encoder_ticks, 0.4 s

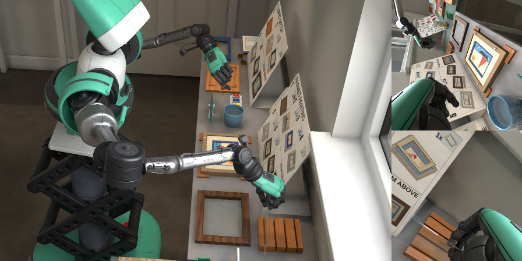R joints 119 68 -119 102 69 -48 45, 583 -324 143, 1 -1 -100, 100 -1 1, 0, tips 15 39 124, 23 53 125, 6 53 125, -10 41 58, -21 41 52. L joints 2 51 18 127 85 -70 -81, 463 267 177, 65 0 -76, 0 100 -1, 26, tips 15 -18 124, 15 -75 125, 6 -43 74, -10 -40 66, -22 -39 60. Torso joints 215. Base. Camera 368 -1507 1316, -1 79 -61, 100 4 4
3404,2818,688,3209,2832,1501,2557,0,15,39,124,23,53,125,6,53,125,-10,41,58,-21,41,52,2072,2631,2250,3495,3013,1246,1131,26,15,-18,124,15,-75,125,6,-43,74,-10,-40,66,-22,-39,60,215,0,0,2048

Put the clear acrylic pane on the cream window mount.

3438,2913,710,3323,2758,1475,2591,1,16,54,118,22,46,122,6,46,122,-10,42,56,-21,41,52,2070,2630,2252,3497,3013,1246,1132,26,15,-18,124,15,-76,125,6,-43,74,-10,-40,66,-21,-40,60,215,0,0,2048
